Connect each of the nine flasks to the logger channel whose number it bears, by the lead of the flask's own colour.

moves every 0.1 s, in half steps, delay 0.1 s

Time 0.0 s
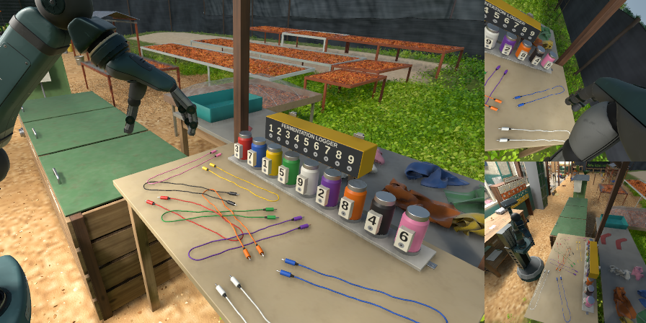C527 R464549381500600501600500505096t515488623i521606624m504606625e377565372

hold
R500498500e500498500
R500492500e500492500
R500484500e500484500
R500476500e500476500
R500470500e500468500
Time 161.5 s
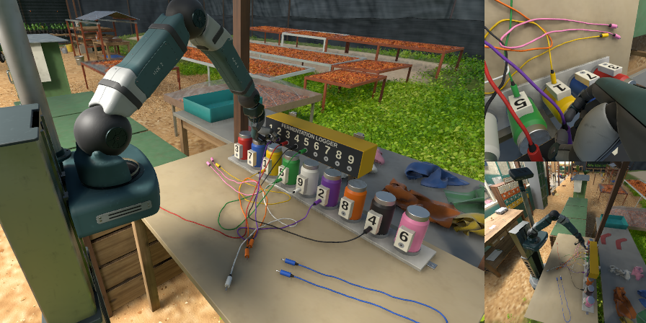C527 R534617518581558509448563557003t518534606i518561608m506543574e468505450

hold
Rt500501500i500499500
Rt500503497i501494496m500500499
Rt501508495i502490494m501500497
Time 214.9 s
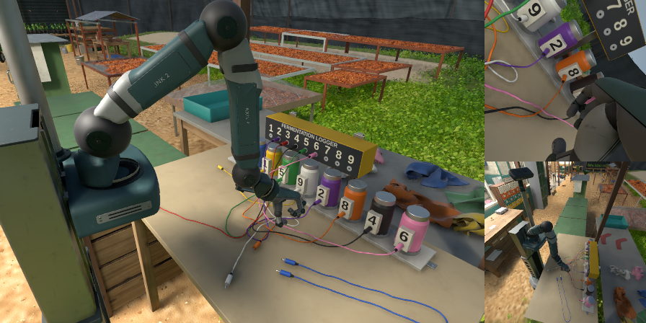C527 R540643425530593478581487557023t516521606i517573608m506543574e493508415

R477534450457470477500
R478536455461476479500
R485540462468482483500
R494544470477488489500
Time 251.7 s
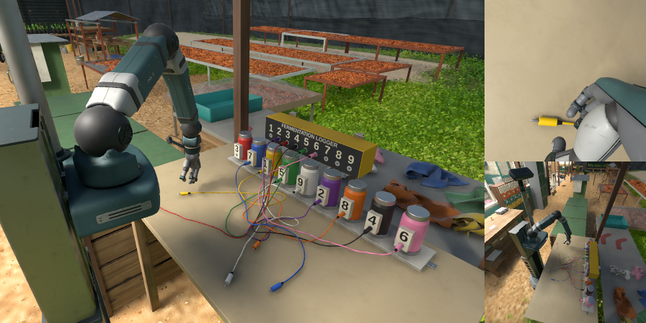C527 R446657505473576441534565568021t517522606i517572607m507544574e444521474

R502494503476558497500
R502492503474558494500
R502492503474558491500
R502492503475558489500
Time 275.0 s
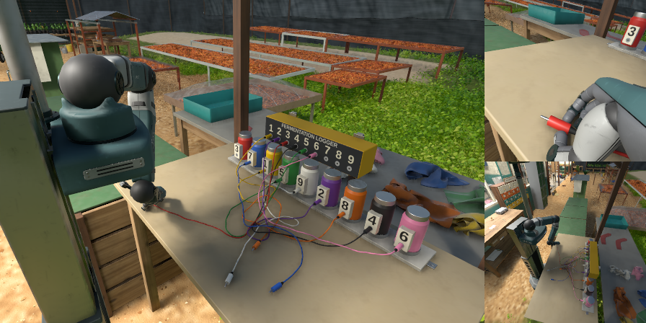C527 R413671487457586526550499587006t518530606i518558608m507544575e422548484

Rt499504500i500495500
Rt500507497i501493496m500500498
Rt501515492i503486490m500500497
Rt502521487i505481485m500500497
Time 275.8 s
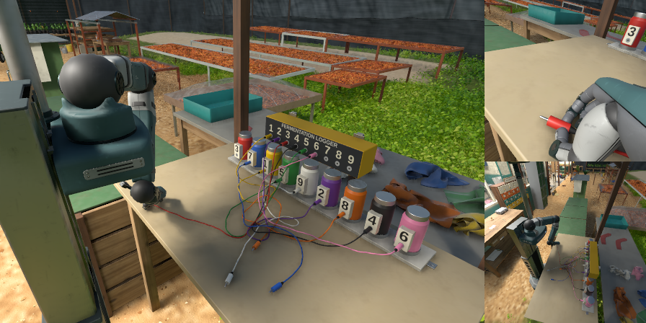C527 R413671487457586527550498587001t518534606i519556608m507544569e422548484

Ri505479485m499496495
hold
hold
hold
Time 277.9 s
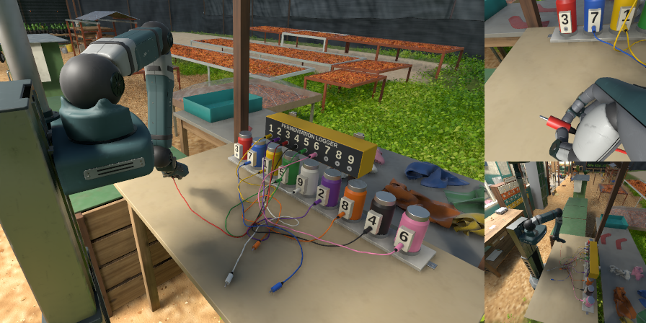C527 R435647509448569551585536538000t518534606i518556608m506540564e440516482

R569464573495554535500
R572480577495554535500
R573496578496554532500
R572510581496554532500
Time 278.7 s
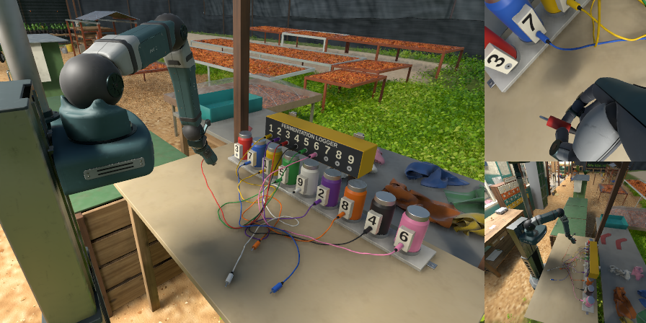C527 R466647546474551582558576471000t518534606i518556608m506540564e451517480

R568524575499544523500
R561524565498536518500
R554526555499526513500
R543528540500516507500
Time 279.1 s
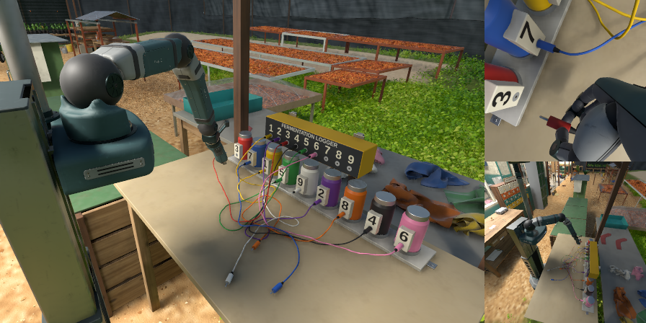C527 R479653561490550586537582456000t518534606i518556608m506540564e454531481

R535530529500508503500
R527524520500504500500
R519518513
R510510507
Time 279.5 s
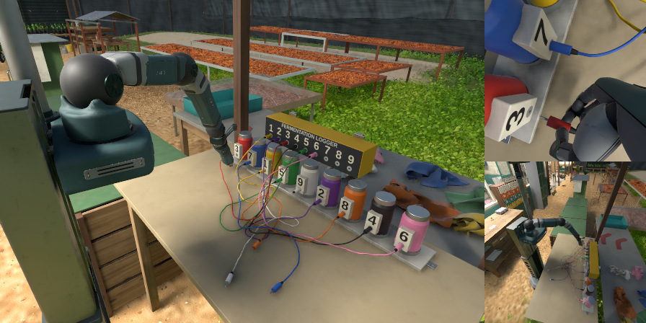C527 R485658567493550586534582455000t518534606i518556608m506540564e456542480

hold
R502498499
hold
hold
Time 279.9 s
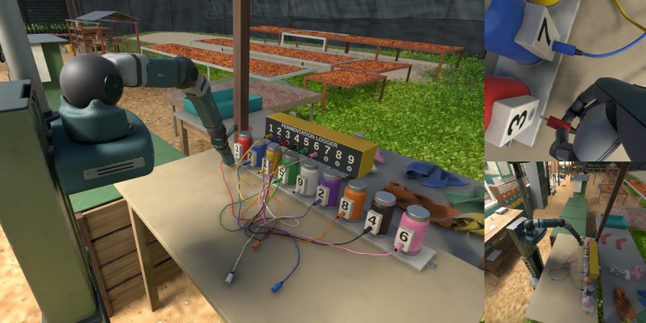C527 R486658567493550586534582455000t518534606i518556608m506540564e456543479

R501498502498500501500
R501498502494500502500
R501498502491498501500
R501500502491498501500
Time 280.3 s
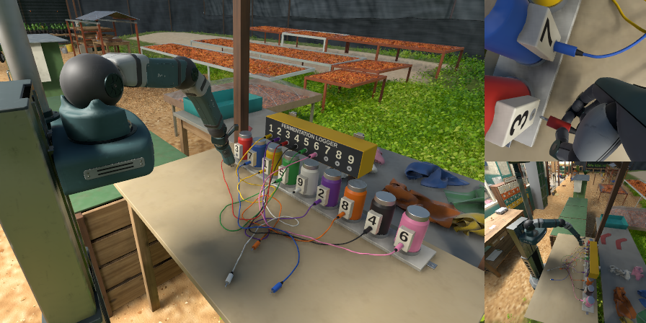C527 R486658567492553584533581452000t518534606i518556608m506540564e456543479

R504500502494498502500
R505500504
R506500505
R509500506500500500500
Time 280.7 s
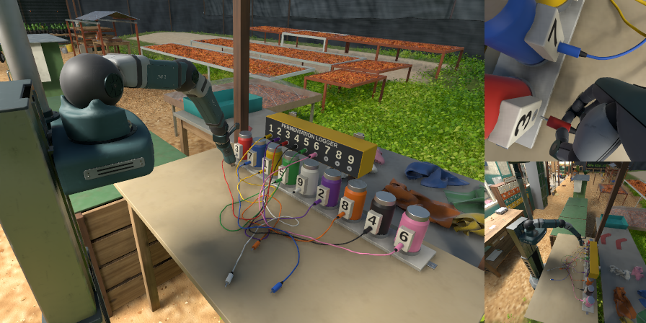C527 R487659568491556583533580450000t518534606i518556608m506540564e456545479

R509498506
R507500507
R506500505
R508500504
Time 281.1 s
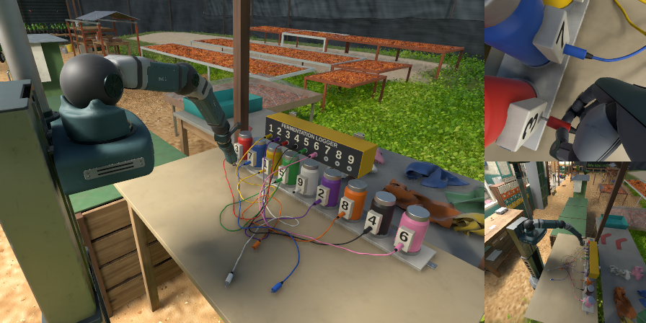C527 R488659569492556583534580450000t518534606i518556608m506540564e456548479

R507498503500500500500
hold
R502498503
hold
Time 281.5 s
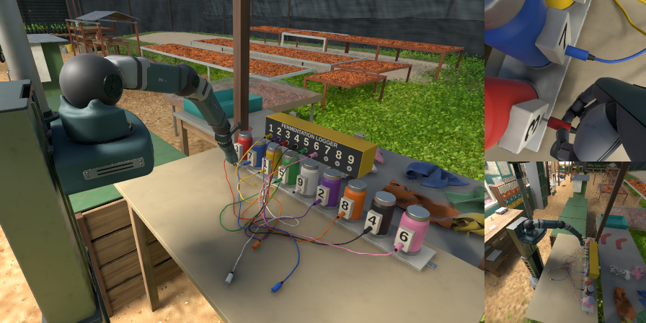C527 R489659569492556582534579449000t517535606i518556608m506540564e457548478

hold
R506498505
R509498509
R511498512
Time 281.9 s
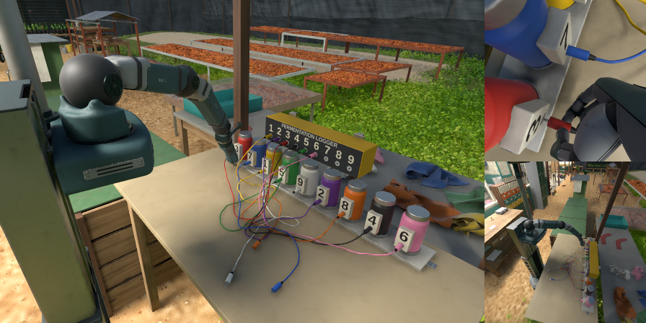C527 R489659570492556582534579449000t517535606i518556608m506540564e457549478

R513496511500502500500
R514496512
R513496515500500500500
R514494517500500500500
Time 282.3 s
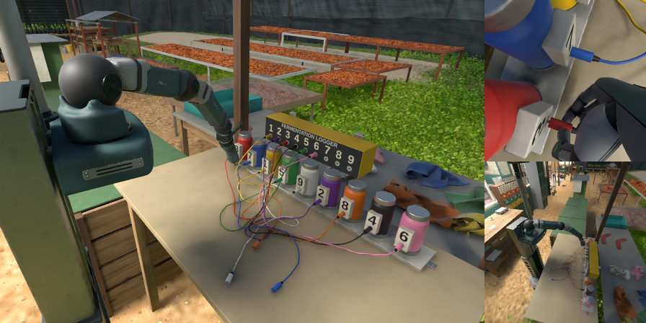C527 R491659571492557582533579448000t516535606i518557608m506540564e457553477

R512494514
R511494512500502500500
hold
R511494512
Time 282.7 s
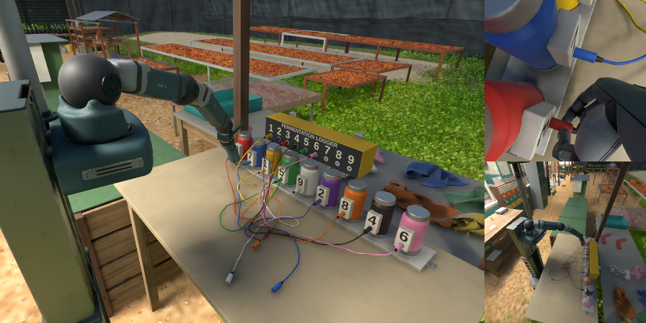C527 R491659571492558581532579447000t515535606i518557608m506540564e457555477

R513494511
Rt505519488i504479486
R510494510t503510495i502489494
R509496509t501500500i500499500
R506498505500500500500t501497500i500502500
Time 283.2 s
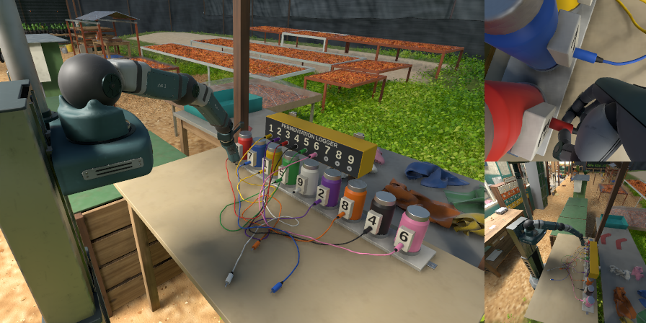C527 R492659571492557582532579448000t514535606i518557609m506540564e457555477

R500500503t501495501i500504499
R494500495t500488500i499512499m500501503
R495494489500500500500t500484499i498516499m500502506
R498486484t501491500i498511500m500502507
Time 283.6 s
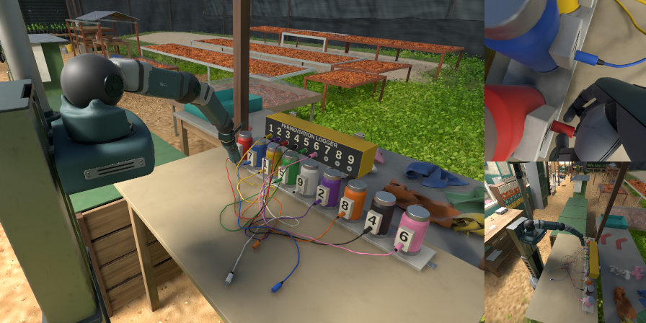C527 R492658571493557582532579448017t515523606i517569608m506541567e457552477

R500482476500502500500t501498500i499504500
R498478470499500498500t501501501m500502504
R494474460496494498500t501501500
R485472454495488496500m500501502
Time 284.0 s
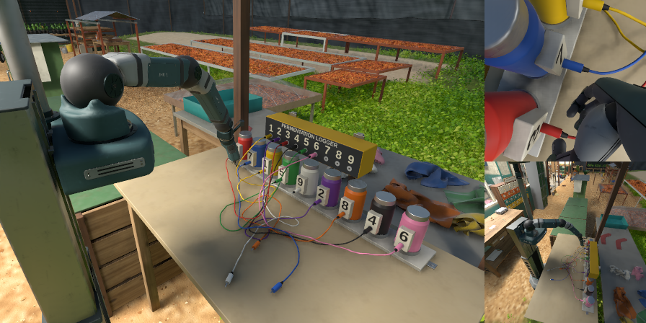C527 R491654564492558581533578447022t516521607i516573608m506543573e459538479

R474472452494482495500
R463470448491474494500
R457468442490466493500
R457468432486460490500
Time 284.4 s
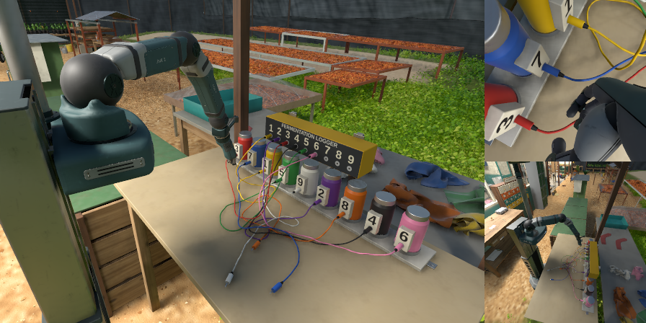C527 R484648554482562576544574450022t516521606i516573608m506543574e458526479

R459470421483452490500
R470474409480446489500
R480480396479442491500
R487484389477440492500
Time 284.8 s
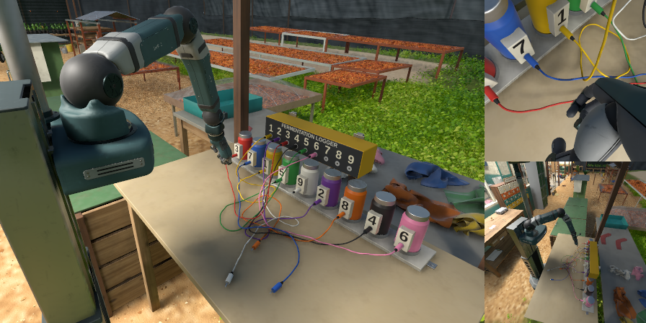C527 R476642531460574554569563465022t516521606i516573608m506543574e459507474

R493486387477438495500
R497486385476438497500
R501488384478436501500
R510490390478436503500
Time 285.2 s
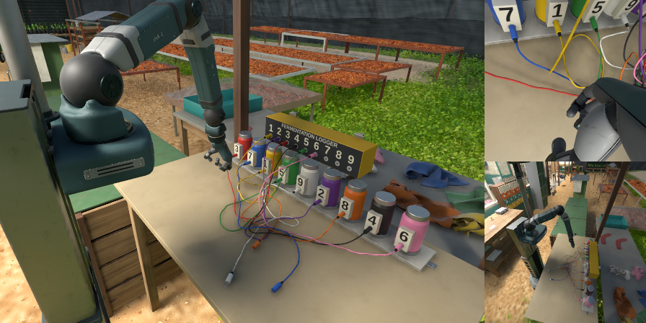C527 R474639505445581518582557491022t516521606i516573608m506543574e464497467

R521492395480436507500
R537494403481436511500
R552498414483436514500
R561500420487436519500
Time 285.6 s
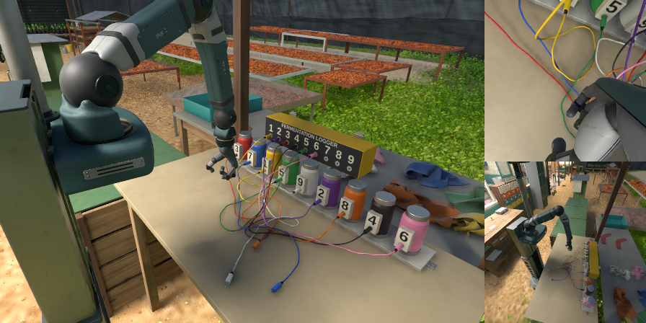C527 R481637482440577478574564521022t516521606i516573608m506543574e474496460

R563500423491436521500
R563502426495438523500
R561502427497438527500
R560500428501438529500
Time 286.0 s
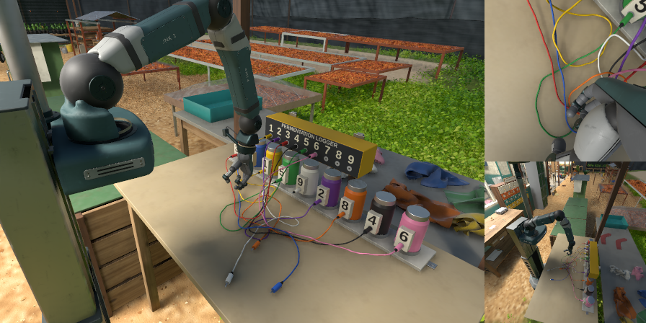C527 R494637465444566450550575544022t516521606i516573608m506543574e484499453

R558500430506440530500
R558502430509440530500
R557502432513442532500
R556502433516444533500
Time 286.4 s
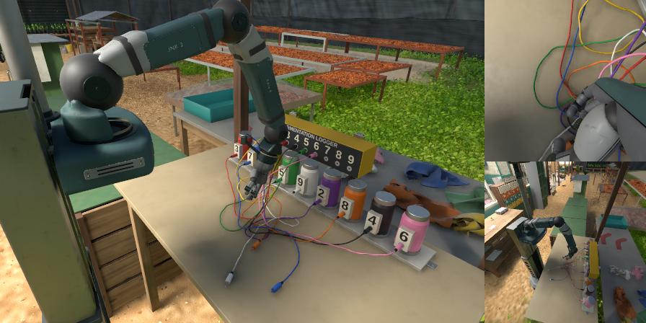C527 R510637446459558429501578563022t516521606i516573608m506543574e497508442

R555504432520444532500
R551508430523446533500
R547516428528448532500
R543524423530450532500
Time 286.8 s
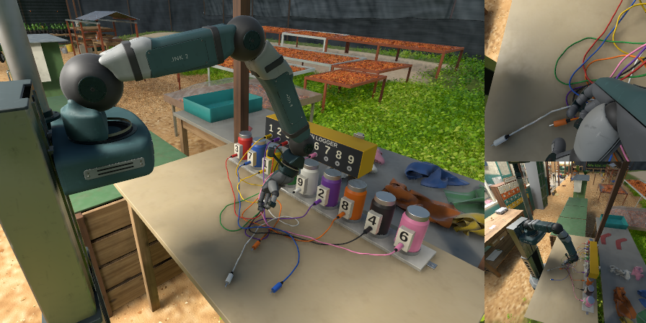C527 R521639431472561426462564567022t516521606i516573608m506543574e503515433

R538532419535454532500
R537538417539456531500
R535540419544458530500
R533538422543462526500
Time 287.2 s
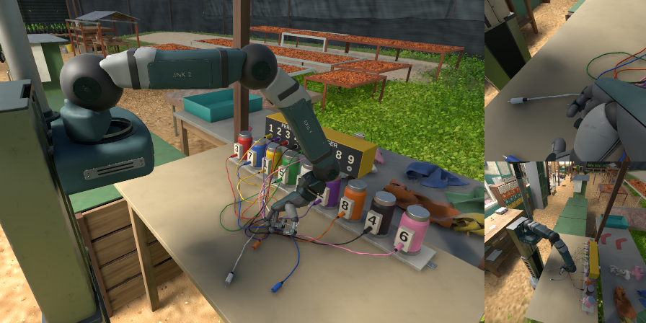C527 R531648410480577440424526560022t516521606i516573608m506543574e511533416

R529538430542468522500
R521542443534476517500
R514546461525484511500
R507544478513492505500
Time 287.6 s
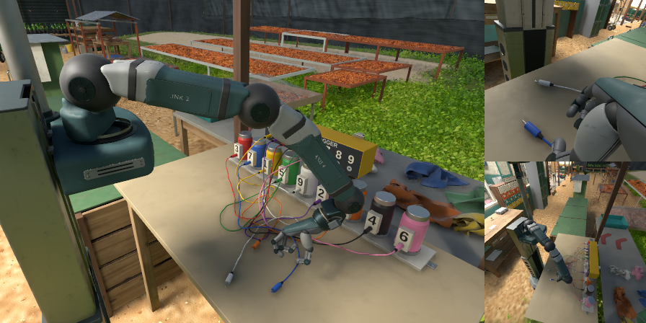C527 R536657397477588459413500548022t516521606i516573608m506543574e510551404

R500538493
R498524501
R498510504
hold
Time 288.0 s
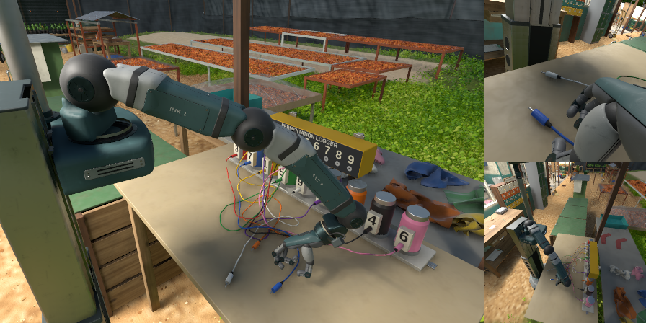C527 R536663396477589460412499548022t516521606i516573608m506543574e508559403

hold
R497500495502500499500t500501500i500499500
R474508474503504498500t501505500i501495500
R453516458505508497500
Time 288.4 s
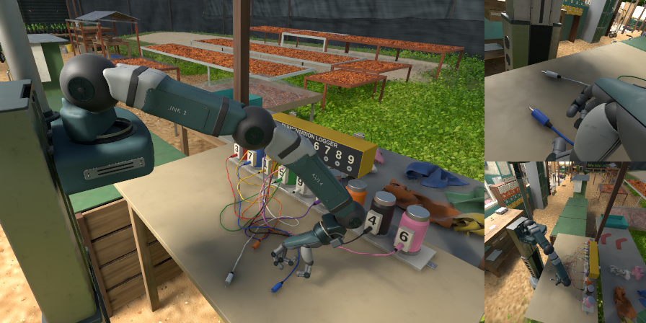C527 R534664394478589461413499549020t517522606i517571608m506543574e509556402

R460524465i501495500
R482530486t500502500i500495500
R496530498i500495500
R500524500t500502500i500495500
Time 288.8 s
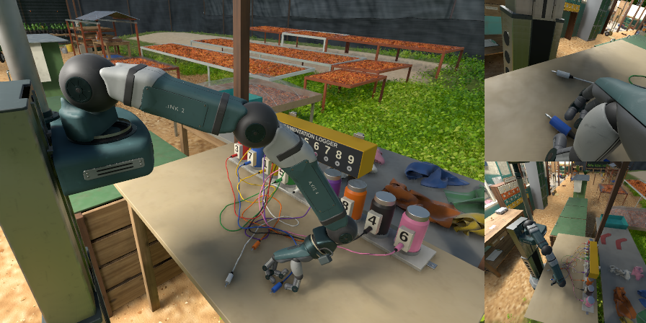C527 R528670389477590464414499551013t517527606i517565608m506543574e509556398

R500514500t501503500i501495500
R500506500500500500500t501504500i501495500
Ri501495500
Rt499504500i500495500
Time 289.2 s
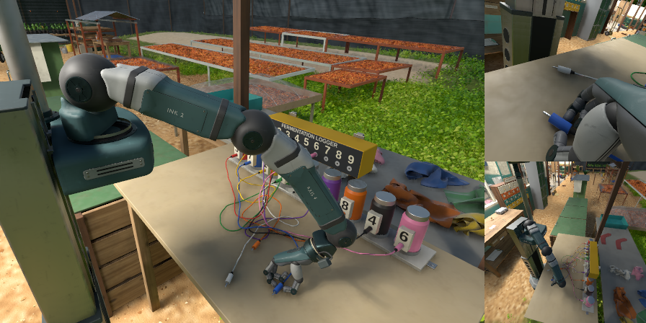C527 R528671389477590464414499551008t518529606i518560608m506543574e508559398

Rt499504500i500495500
Rt499501500i500499500
Rt500507497i501493496m500500499
Rt501515492i503485490m501500497
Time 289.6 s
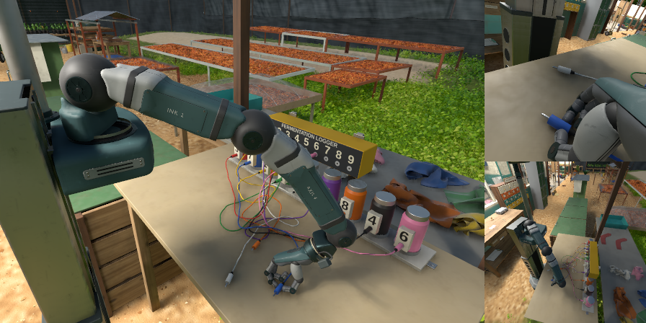C527 R528671389477590464414499551004t518532606i519558608m506543574e508559398

Rt502521488i504480486
Ri504481487m500500497
Rt502520489i504480487m500500497
Rm500500497
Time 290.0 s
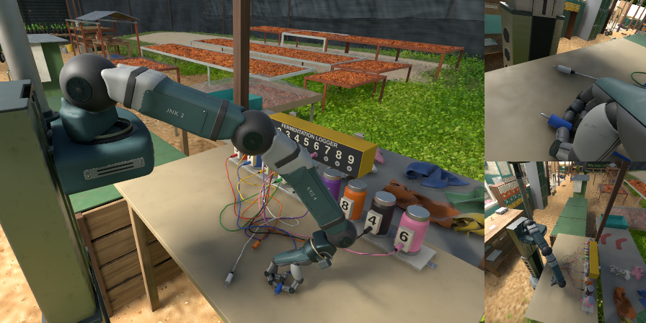C527 R528671389477590464414499551000t518535605i519556607m506543569e508559398

Rm499495498
Rm499497495
Rm499498496
hold
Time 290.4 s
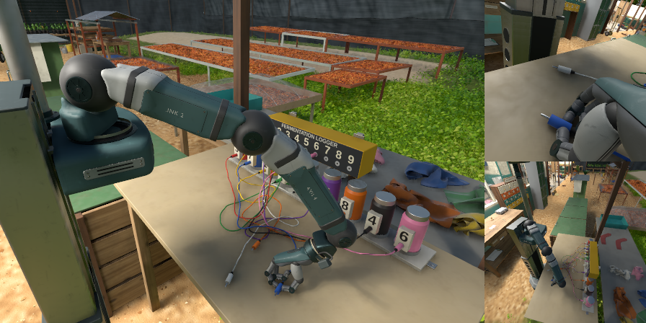C527 R528671389477590464414499551000t518535605i519557607m506540565e508559398

hold
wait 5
R498486501
R500470503497502500500
R509460513488510496500
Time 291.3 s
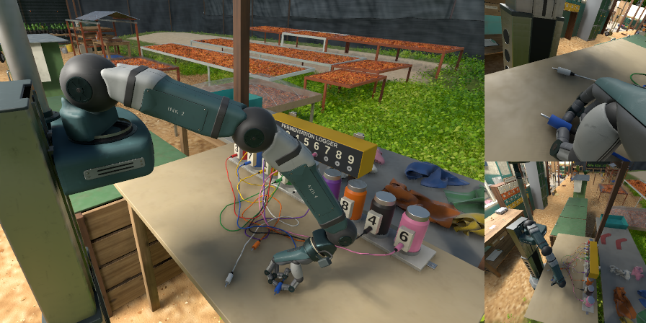C527 R528668389477590463414500552000t518535606i519556608m505540564e509554398

R519458523477518492500
R526464533466528487500
R532470538461536483500
R535472539460542482500
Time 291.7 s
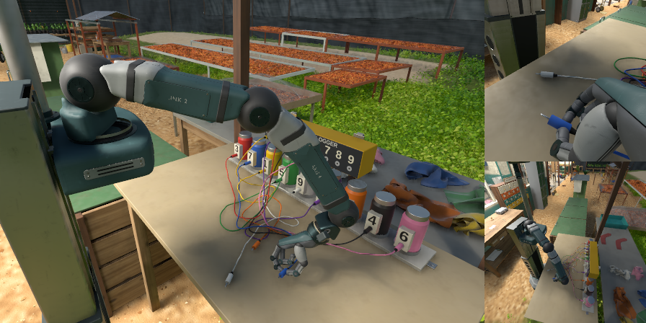C527 R534660396476582447427521565000t518535606i519556608m505540564e511546404

R537472538461546479500
R537472535462550478500
R535470532465552478500
R534468530468554479500
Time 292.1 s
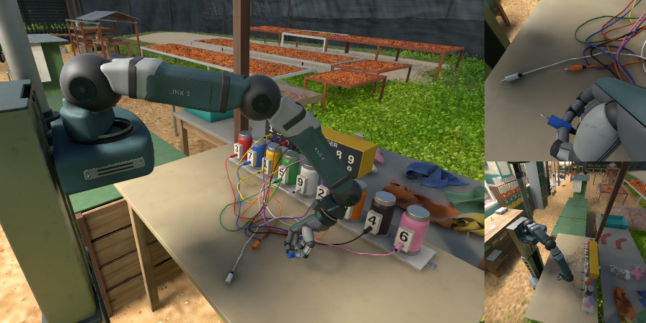C527 R540654403468570436455548575000t517535606i519556608m505540564e511543408

R531466530469556480500
R528464529472556481500
R527464528475558479500
R524462527477558477500
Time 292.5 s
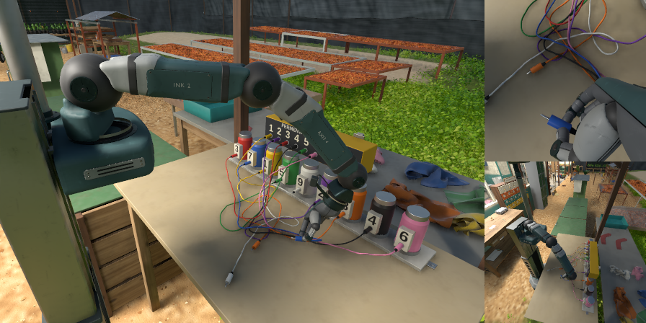C527 R547645411449562440502571571000t517535606i519556608m505540564e511534411

R520462528479560481500
R518462529481560479500
R516462530483560480500
R515460531486562480500
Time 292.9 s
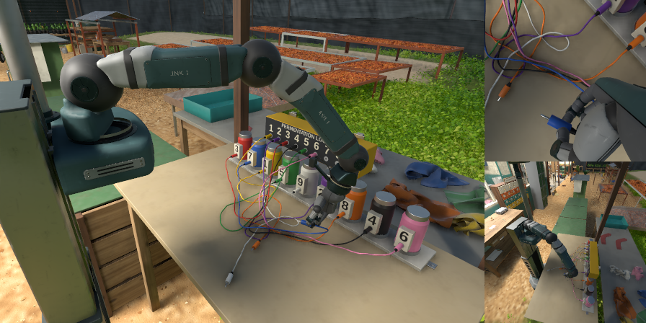C527 R550638417436562454537576553000t517535606i519556608m505540564e511526413

R512460534488562479500
R508462536491562480500
R507462537492564481500
R506462540494564482500
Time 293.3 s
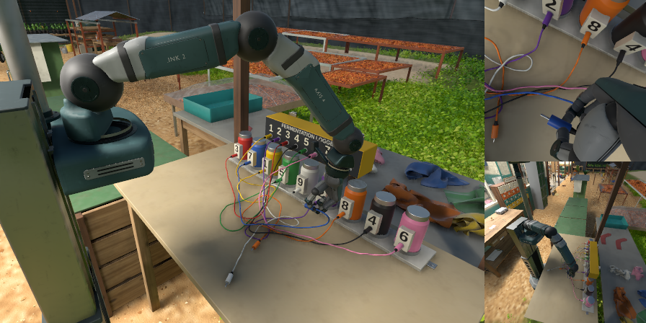C527 R552630426431570480566572521000t517535606i519556608m505540564e508513415

R504464544496564481500
R504466547499564481500
R503466549502564482500
R503468552504564482500
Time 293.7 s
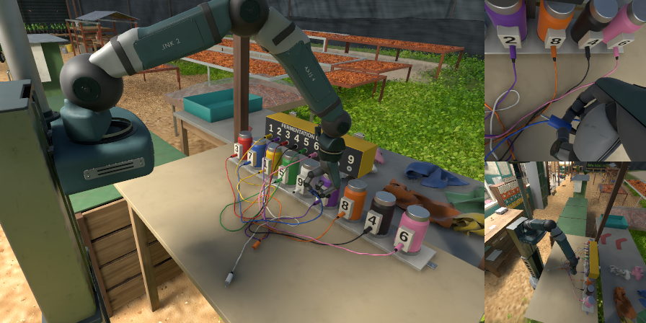C527 R554622437440579512577562484000t517535606i519556608m505540564e503500417

R502470555507564483500
R504472558510562483500
R505472563514562485500
R506476564517560486500
